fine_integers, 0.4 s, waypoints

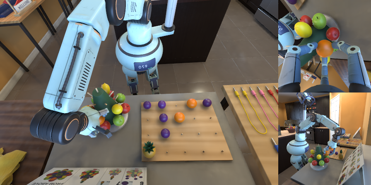R 432 -306 931, -47 12 -88, 23 -94 -25, 43, tips 0 -30 146, 26 15 146, -26 15 146. Base. Camera 721 -167 1426, -60 10 -80, 25 97 -7
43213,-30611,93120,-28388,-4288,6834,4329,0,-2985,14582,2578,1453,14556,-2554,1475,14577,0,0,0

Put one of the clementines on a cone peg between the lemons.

43046,-30436,92570,-28391,-4315,6841,2881,0,-1464,13982,754,191,13656,-663,264,13680,-3,-20,0
